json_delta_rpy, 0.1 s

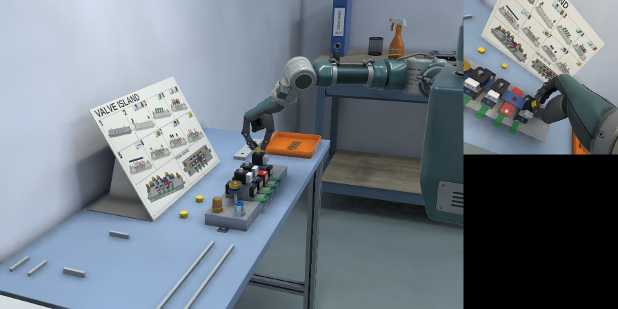R 559 -303 124, 1 1 -100, 100 10 1, 11, tips 15 32 124, 23 59 125, 6 57 125, -10 43 56, -22 42 51. Base. Camera 52 859 556, 42 -84 -34, -89 -45 -1

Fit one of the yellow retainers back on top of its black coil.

{"arm": {"position": {"x": -0.4, "y": 1.3, "z": -0.1}, "grip": 0.00, "middle": {"middle_x": 0.1, "middle_y": 1.3, "middle_z": 0.3}}}
